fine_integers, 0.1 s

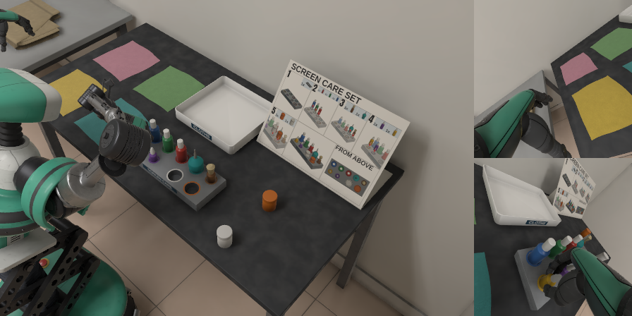R 435 -190 68, 0 -2 -100, 49 -87 2, 17, tips 16 29 124, 25 60 125, 7 62 125, -10 43 56, -22 42 51. L 469 382 215, 0 0 -100, -100 0 0, 96, tips 15 12 123, 21 -106 124, 4 -106 125, -13 -107 122, -28 -104 102. Base. Camera -216 -1005 1124, 55 37 -75, 56 -83 1
43524,-18996,6761,30201,7830,-63,1718,1581,2915,12428,2478,6033,12526,658,6233,12486,-1008,4298,5589,-2189,4189,5079,46865,38217,21454,-22196,22197,-39,9600,1510,1200,12309,2107,-10569,12422,399,-10623,12529,-1252,-10688,12155,-2808,-10444,10218,0,0,0

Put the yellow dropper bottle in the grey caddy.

43556,-18988,6217,30208,7832,-58,233,1894,4430,12020,2245,4986,12144,623,5766,12264,-1023,4324,5578,-2153,4188,5072,46894,38197,21471,-22194,22199,-37,9600,1510,1200,12309,2107,-10569,12422,399,-10623,12529,-1252,-10688,12155,-2808,-10444,10218,0,2,0
